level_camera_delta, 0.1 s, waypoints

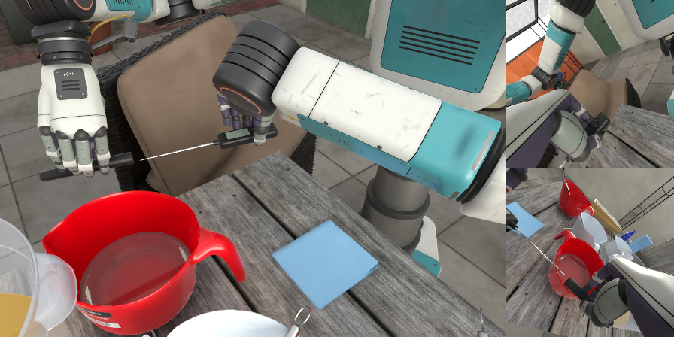R -226 338 417, -14 99 3, 35 7 -93, 10, tips 14 34 122, 23 59 122, 3 59 123, -12 57 119, -28 59 107. L 0 338 491, -3 98 19, 13 19 -97, 19, tips 18 -29 121, 18 -65 123, 4 -62 123, -13 -59 119, -27 -61 108. Camera 525, -1 65 76, 100 1 0

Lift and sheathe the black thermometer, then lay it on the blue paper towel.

R501502497500500500490t503533483i497483493m502488494r500496498l501500500 L500501500500499500486t500465483i502524493m500510496r501504498l500501500
